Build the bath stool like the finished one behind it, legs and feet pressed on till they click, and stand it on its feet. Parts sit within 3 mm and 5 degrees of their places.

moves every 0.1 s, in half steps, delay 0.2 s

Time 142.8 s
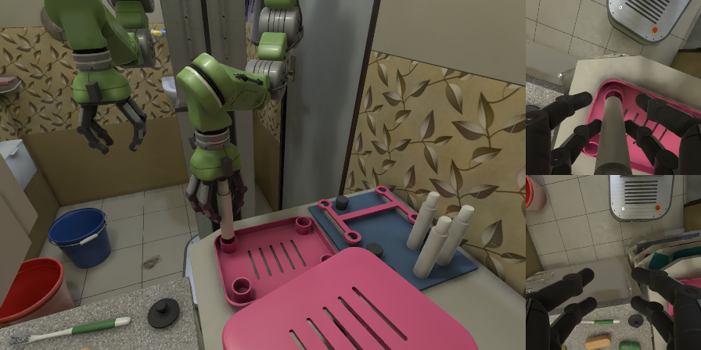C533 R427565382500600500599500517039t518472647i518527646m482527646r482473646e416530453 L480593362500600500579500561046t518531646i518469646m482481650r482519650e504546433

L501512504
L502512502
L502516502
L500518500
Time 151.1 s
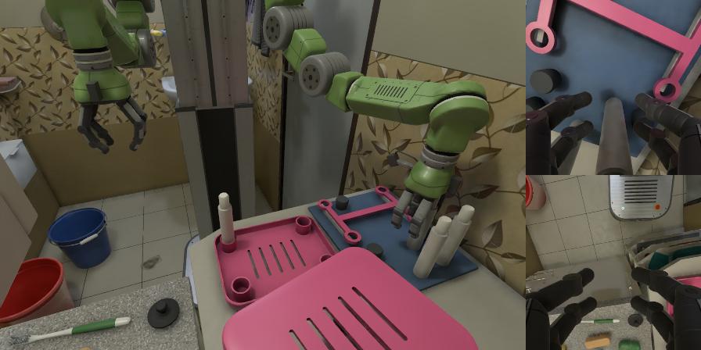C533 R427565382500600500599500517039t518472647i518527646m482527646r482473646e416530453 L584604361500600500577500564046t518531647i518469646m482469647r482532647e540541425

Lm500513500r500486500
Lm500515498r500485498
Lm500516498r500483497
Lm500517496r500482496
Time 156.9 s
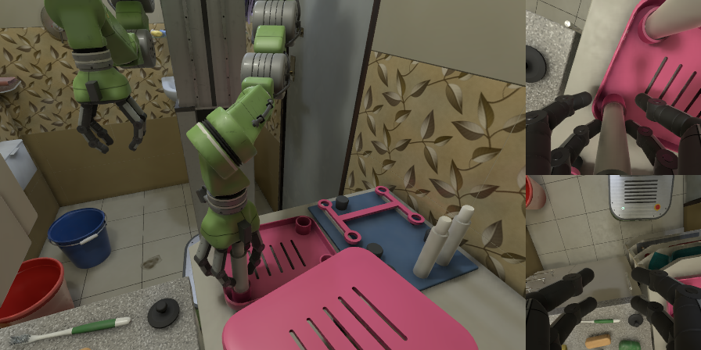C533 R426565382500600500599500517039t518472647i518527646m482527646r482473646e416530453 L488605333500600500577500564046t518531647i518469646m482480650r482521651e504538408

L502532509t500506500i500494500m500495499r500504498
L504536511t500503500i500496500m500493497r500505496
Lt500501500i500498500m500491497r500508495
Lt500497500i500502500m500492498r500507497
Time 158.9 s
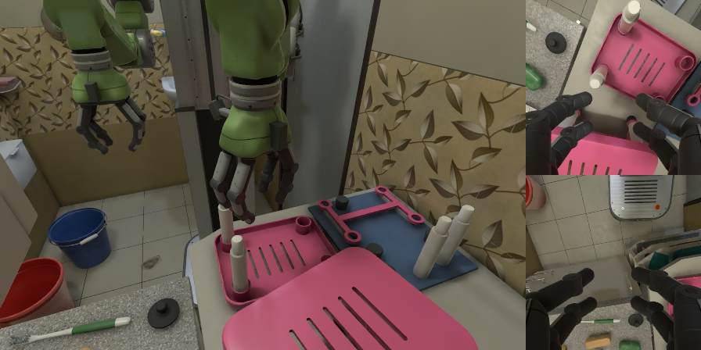C533 R426565381500600500599500517039t518472647i518527646m482527646r482473646e416530453 L502564333500600500572500570046t518531647i518469646m482469647r482531646e509525406

L614492514500486500500
L614498512500484498500
L612506512502484498500
L612514513500484498500
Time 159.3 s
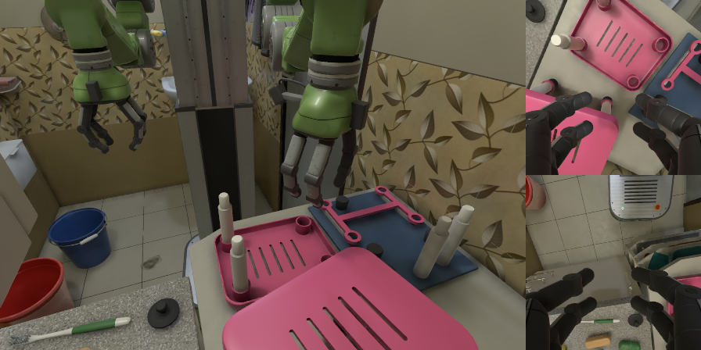C533 R427565382500600500599500517039t518472647i518527646m482527646r482473646e416530453 L525560335499600499564501577046t518531647i518469646m482469647r482531646e519523408

L611518515500484500500
L609524517500484500500
L605530514498486498500
L599540515498488498500
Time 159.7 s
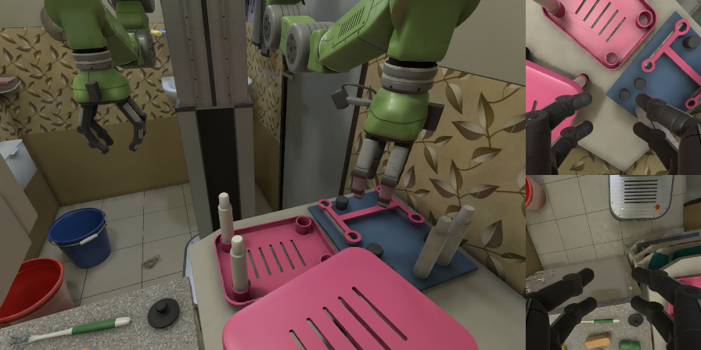C533 R427565382500600500599500517039t518472647i518527646m482527646r482473646e416530453 L549563338499600500555500584046t518531647i518469646m482469647r482531646e529524408

L593546514500490498500
L577548512500492498500
L558546508498494498500
L529528506498496500500
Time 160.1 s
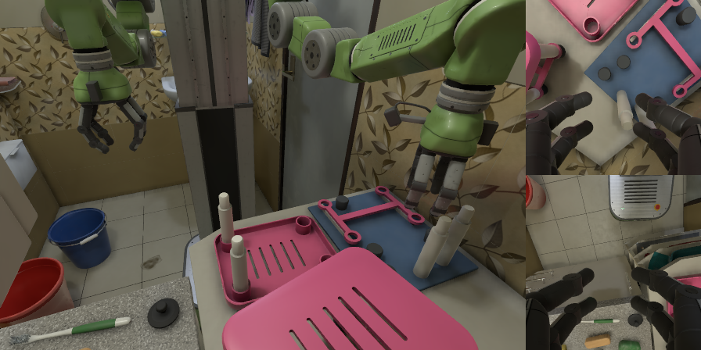C533 R427565382500600500599500517039t518472647i518527646m482527646r482473646e416530453 L571571341500600501547500588046t518531647i518469646m482469647r482531646e539526408

L507508504
hold
hold
hold
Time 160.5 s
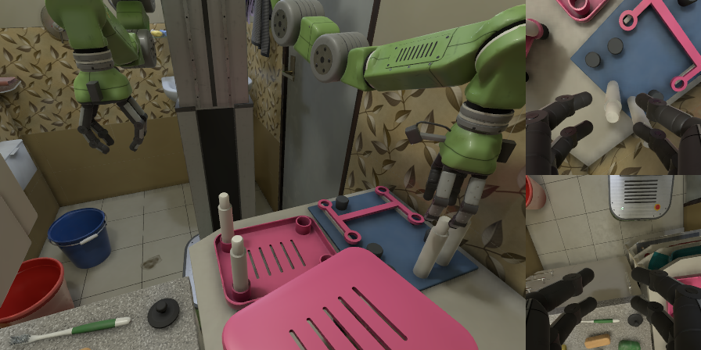C533 R427565382500600500599500517039t518472647i518527646m482527646r482473646e416530453 L579578342499600500544500590046t518531647i518469646m482469647r482531646e543528409

hold
hold
L496498501
hold
hold
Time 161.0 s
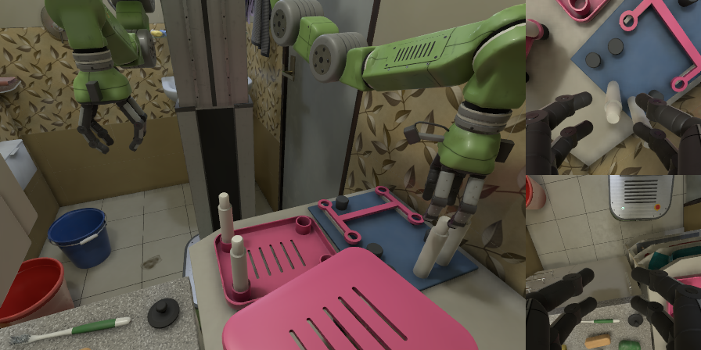C533 R427565382500600500599500517039t518472647i518527646m482527646r482473646e416530453 L579578342500600500544500590046t518531647i518469646m482469647r482531646e543528409

hold
L499508504
L499520504
L500528502
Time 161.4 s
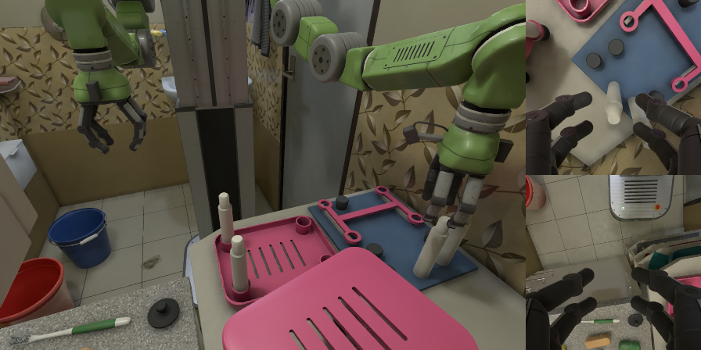C533 R427565382500600500599500517039t518472647i518527646m482527646r482473646e416530453 L578578342500600500544500590046t518531647i518469646m482469647r482531646e543528409

L500534502
L500546502
L498556502
L498560502
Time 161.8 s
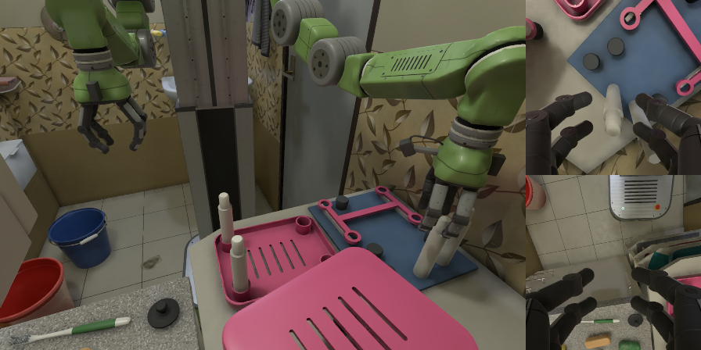C533 R427565382500600500599500517039t518472647i518527646m482527646r482473646e416530453 L578585342500600500544500590046t518531647i518469646m482469647r482531646e542531409

L498560502
L499554504
L500544502
L500532502
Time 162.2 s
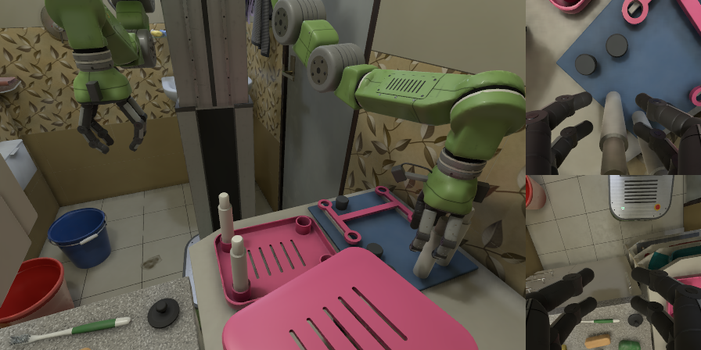C533 R427565382500600500599500517039t518472647i518527646m482527646r482473646e416530453 L578597342500600501544500590046t518531647i518469646m482469647r482531646e542534410

L498520502
L498510502
hold
L499498504
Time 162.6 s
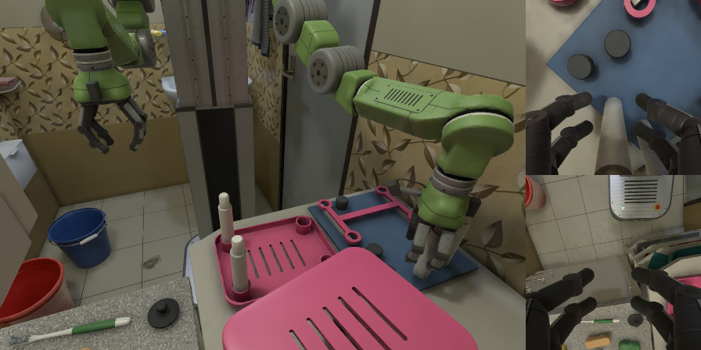C533 R427565382500600500599500517039t518472647i518527646m482527646r482473646e416530453 L578604342500600500544500590046t518531647i518469646m482469647r482531646e542535410

hold
Lm500508500r500492500
Lm500512502r500489502
Lm500512501r500489502
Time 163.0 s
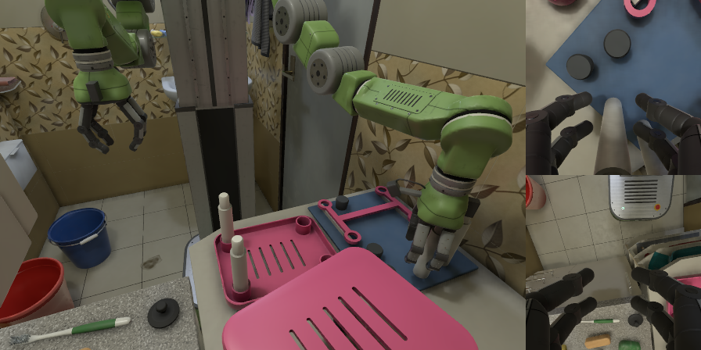C533 R427565382500600500599500517039t518472647i518527646m482527646r482473646e416530453 L578604342500600500544500590046t518531647i518469646m482469647r482531646e542535410

Lm500514500r500487501
Lm500514498r500486499
Lm500516497r500483497
Lm500518495r500482495
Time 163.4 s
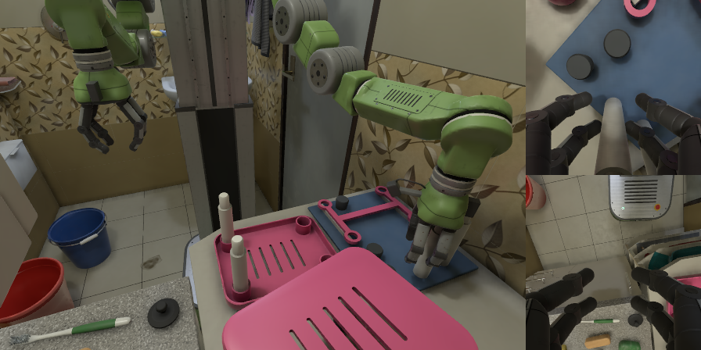C533 R427565382500600500599500517039t518472647i518527646m482527646r482473646e416530453 L578604342500600500544500590046t518531647i518469646m482481649r482520649e542535410

Lr500482495
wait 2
L479478514
L457456528
L443442537
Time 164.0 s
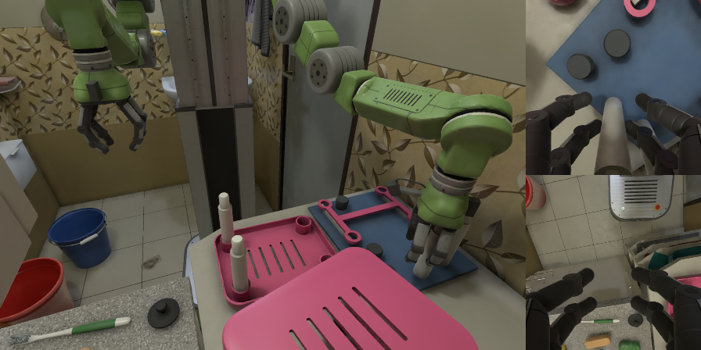C533 R427565382500600500599500517039t518472647i518527646m482527646r482473646e416530453 L578604342500600500544500590046t518531647i518469646m482481650r482520650e542535410

L433438545
L422442549
L415450554
L409462554502502500500
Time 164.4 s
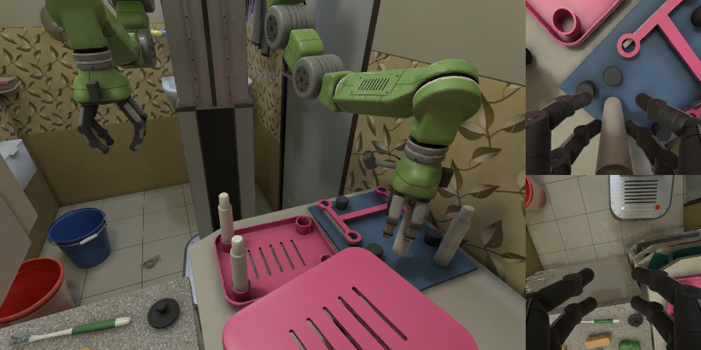C533 R427565382500600500599500517039t518472647i518527646m482527646r482473646e416530453 L566592350500600499544501590046t518531647i518469646m482481650r482520650e535541418

L406470556
L406482558502502500500
L406492556502502500500
L411504553e468508556
